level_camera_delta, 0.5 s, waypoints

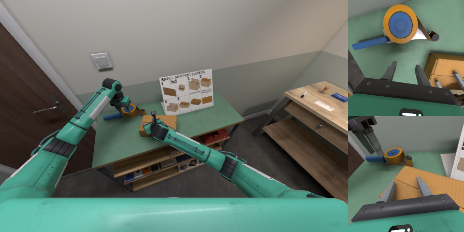R -169 602 485, -50 48 72, 83 0 57, 60. L -328 565 542, 2 100 3, 100 -1 -8, 52. Base. Head 0 48. Camera 690, 0 75 67, 100 0 0

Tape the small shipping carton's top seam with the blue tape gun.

R501510500497500499500 L442505517503412478500 B500500500
